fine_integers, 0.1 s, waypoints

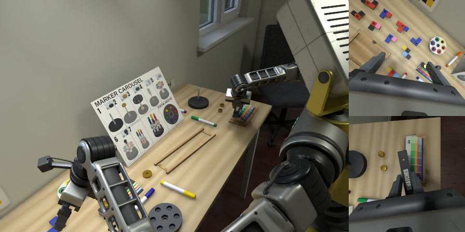R 423 -380 90, 15 -49 -86, -96 -28 0, 25. L 491 478 222, 43 25 -87, 50 -87 0, 110. Base. Camera 46 621 732, 51 -66 -56, -80 -60 -3
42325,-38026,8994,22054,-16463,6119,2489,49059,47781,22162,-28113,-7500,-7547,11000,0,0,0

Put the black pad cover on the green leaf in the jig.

40513,-43122,7994,20207,-18294,5597,1700,49058,47783,22172,-28133,-7471,-7524,11000,61,0,-4
